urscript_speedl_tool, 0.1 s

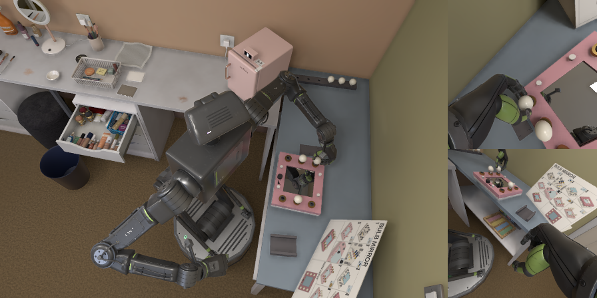R -27 1321 239, -2 96 27, 98 -3 18, 26, tips 15 18 124, 15 75 126, 6 43 74, -10 40 66, -21 39 59. L 456 1350 702, -35 93 10, -89 -36 27, 29, tips 16 -25 124, 24 -69 125, 6 -68 125, -10 -40 60, -21 -40 55. Base. Camera 1441, 0 87 49, 100 0 0

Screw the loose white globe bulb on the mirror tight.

speedl(in_tool([0.000, 0.000, 0.000, 0.00, 0.00, 0.00]), a=5) # right
rq_move(185) # right
set_thumb([0.000, 0.000, 0.000]) # right
set_index([0.000, 0.000, 0.000]) # right
set_middle([0.000, 0.000, 0.000]) # right
set_ring([0.000, 0.000, 0.000]) # right
set_little([0.000, 0.000, 0.000]) # right
speedl(in_tool([0.004, -0.002, 0.006, -0.01, -0.70, 1.78]), a=5) # left
rq_move(218) # left
set_thumb([0.000, 0.000, 0.000]) # left
set_index([0.000, 0.000, 0.000]) # left
set_middle([0.000, 0.000, 0.000]) # left
set_ring([0.001, -0.005, -0.013]) # left
set_little([0.000, 0.000, 0.000]) # left
set_base([0.000, 0.000, 0.00])
